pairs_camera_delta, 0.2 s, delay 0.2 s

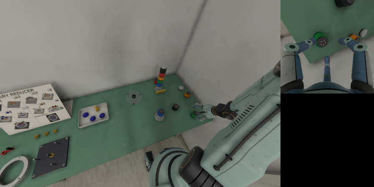R 446 135 714, -7 20 98, 36 -91 21, 67, tips 0 -42 146, 36 20 147, -36 21 146. Base. Camera 748, 0 -59 -81

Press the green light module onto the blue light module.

position x=+1 y=+32 z=+47 grip=-19 thumb thumb_x=+0 thumb_y=+11 thumb_z=+0 index index_x=-11 index_y=-6 index_z=+0 middle middle_x=+10 middle_y=-6 middle_z=+0 | base forward=+0 left=+0 turn_left=+0.0
